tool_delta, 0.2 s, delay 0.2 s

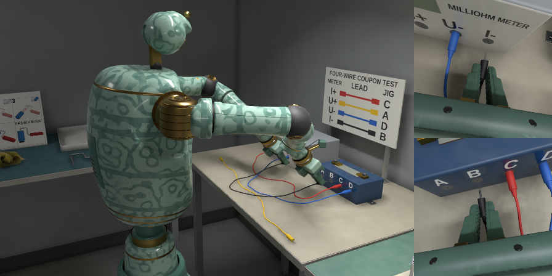R 408 593 1300, 57 79 23, 38 -1 -92, 11. L 318 594 1510, 55 80 25, 40 1 -92, 10. Base. Camera 1492, -1 31 95, 100 2 0

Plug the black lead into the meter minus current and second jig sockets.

R501500501500500500490 L503498502500500500490 B500500500
